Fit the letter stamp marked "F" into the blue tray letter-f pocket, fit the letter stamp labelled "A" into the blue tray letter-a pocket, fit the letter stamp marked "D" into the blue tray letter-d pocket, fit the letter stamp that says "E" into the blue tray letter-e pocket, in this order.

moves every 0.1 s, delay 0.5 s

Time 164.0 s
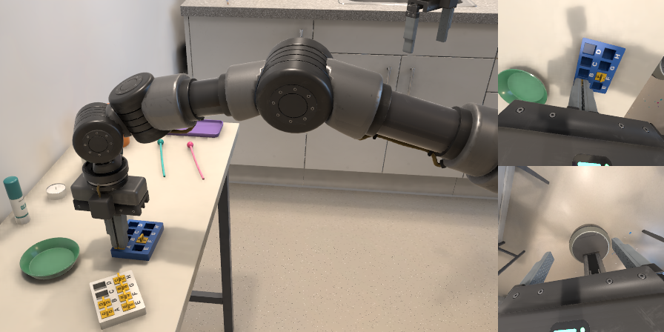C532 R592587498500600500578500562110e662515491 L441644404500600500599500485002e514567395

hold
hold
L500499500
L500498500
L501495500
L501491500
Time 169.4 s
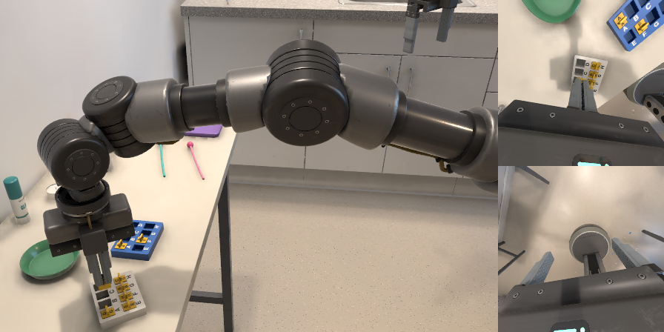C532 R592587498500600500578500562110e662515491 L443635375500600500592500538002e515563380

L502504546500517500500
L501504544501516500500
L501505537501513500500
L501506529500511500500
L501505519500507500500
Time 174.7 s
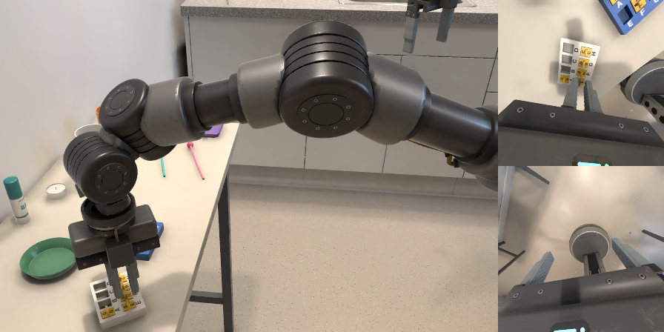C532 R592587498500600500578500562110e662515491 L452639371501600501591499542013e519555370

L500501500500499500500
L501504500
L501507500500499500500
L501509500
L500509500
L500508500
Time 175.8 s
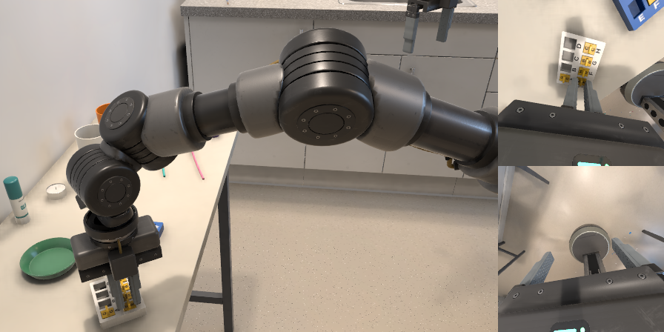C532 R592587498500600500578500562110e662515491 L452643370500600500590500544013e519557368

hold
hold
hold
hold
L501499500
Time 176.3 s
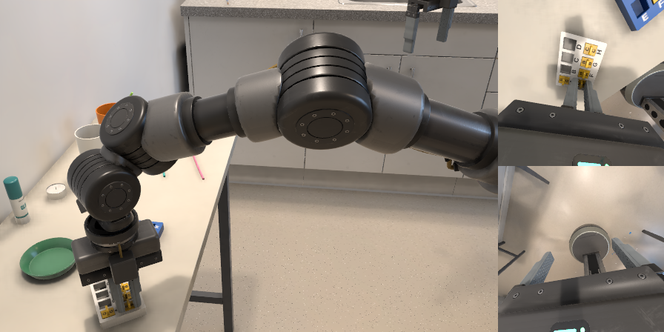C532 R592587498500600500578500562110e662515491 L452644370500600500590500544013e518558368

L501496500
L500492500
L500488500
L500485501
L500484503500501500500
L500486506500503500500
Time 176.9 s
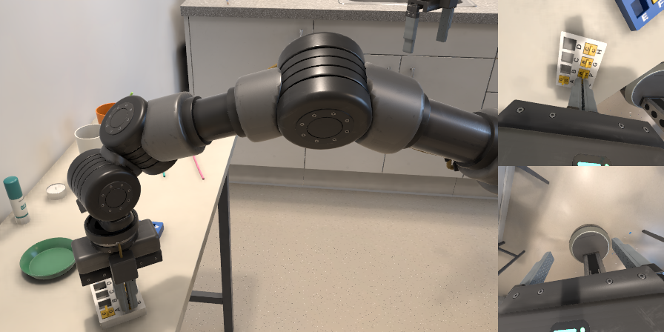C532 R592587498500600500578500562110e662515491 L452644370500600500590500544002e519558368

L500489510500506500500
L499493516499509500500
L498496522500512500500
L497498528500514500500
L497499532500516500500
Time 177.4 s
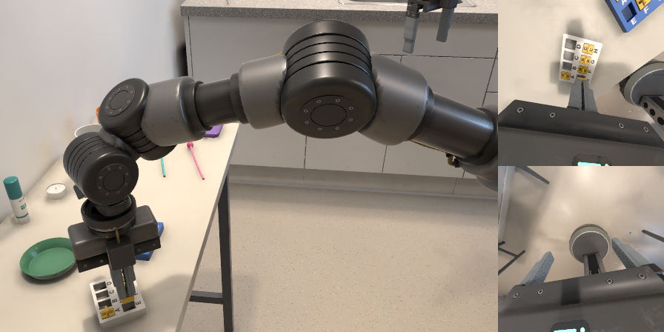C532 R592587498500600500578500562110e662515491 L452637370500600500590500543002e520555369

L497501533500518500500
L497502533501518500500
L497503531501517500500
L498505529500516500500
L498506525500513500500
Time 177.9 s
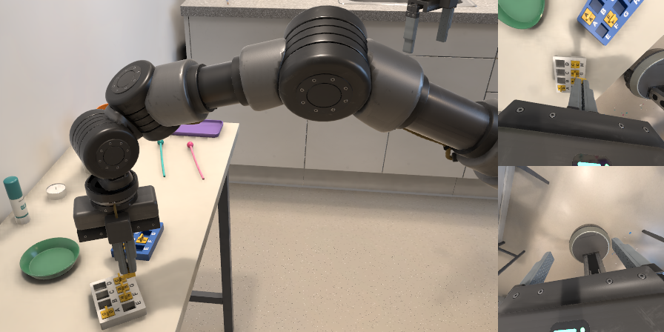C532 R592587498500600500578500562110e662515491 L451635381500600500597500525002e520553376

L499505520500510500500
L499504514501507501500
L499503508501504501500
L500501503500502500500
hold
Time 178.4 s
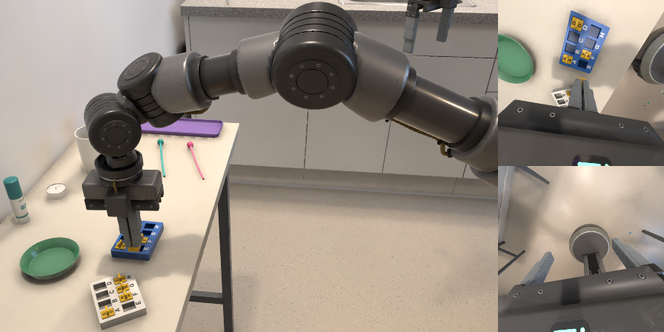C532 R592587498500600500578500562110e662515491 L450637397501600499600499495002e519554387

hold
hold
hold
L500501500
L500503500
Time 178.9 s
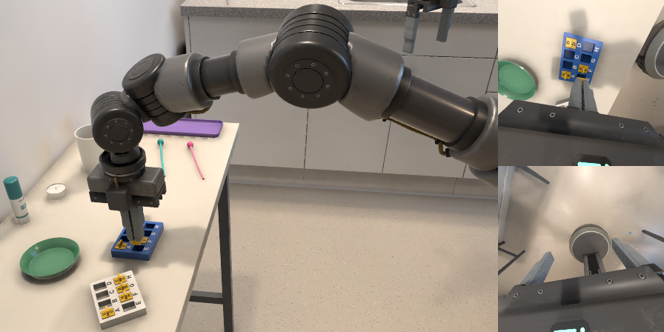C532 R592587498500600500578500562110e662515491 L449638402500600500599500485002e518555391

L500506501
L500507500
L500507500
L500506500
L501506500
L501505500
L500505500
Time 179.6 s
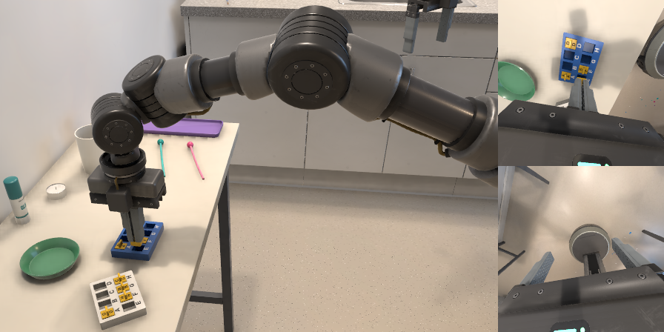C532 R592587498500600500578500562110e662515491 L449640402500600500599500485002e518556391

L500504500
hold
hold
L500500500500500500511
hold
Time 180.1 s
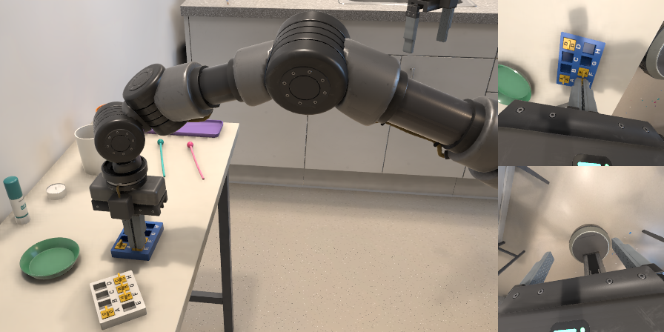C532 R592587498500600500578500562110e662515491 L449643402500600500599500485002e517558390

hold
hold
L500498500
L500487500
L500474500
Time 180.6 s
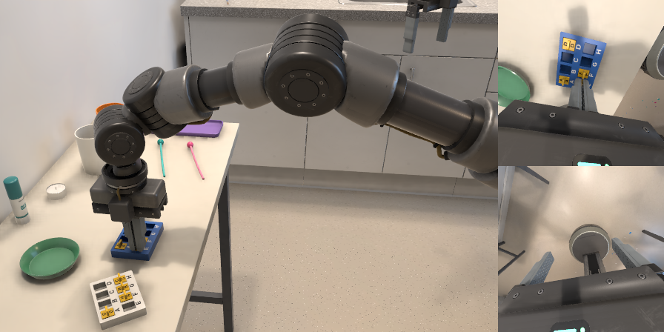C532 R592587498500600500578500562110e662515491 L449644402500600500599500485002e517558390

L501465501
L501463501500500500540
L500466500500500500540
L500471500500500500540
L500479500500500500540
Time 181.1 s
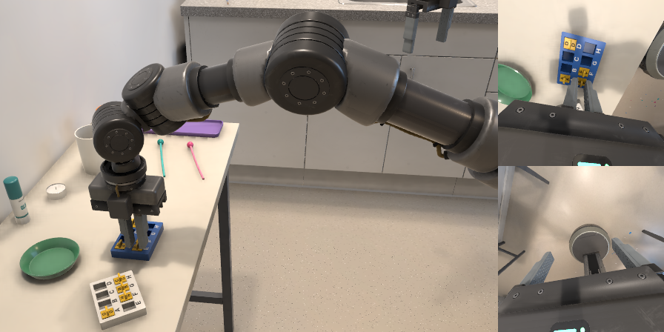C532 R592587498500600500578500562110e662515491 L449641402500600500599500485013e517557390

L500487500500500500528
L500494500
L500498500
hold
hold
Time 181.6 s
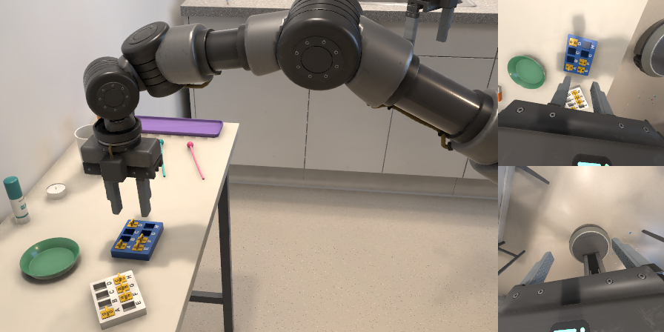C532 R592587498500600500578500562110e662515491 L449624402500600500599500485045e521550393

hold
hold
hold
hold
hold
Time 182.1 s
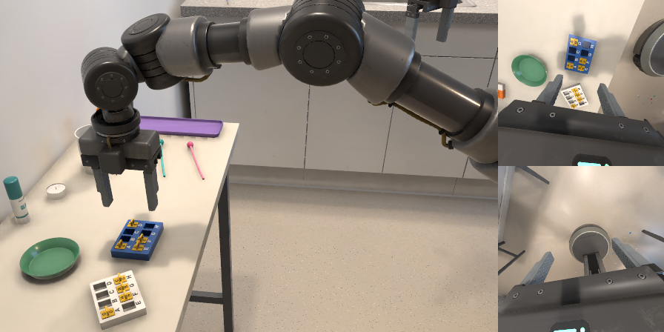C532 R592587498500600500578500562110e662515491 L449622402500600500599500485066e522549393

hold
hold
hold
hold
hold
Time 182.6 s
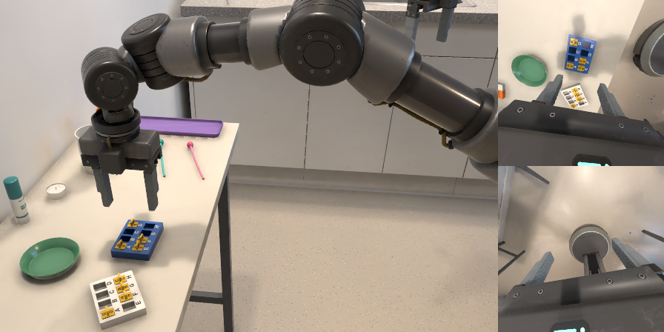C532 R592587498500600500578500562110e662515491 L449622402500600500599500485066e522549393

done
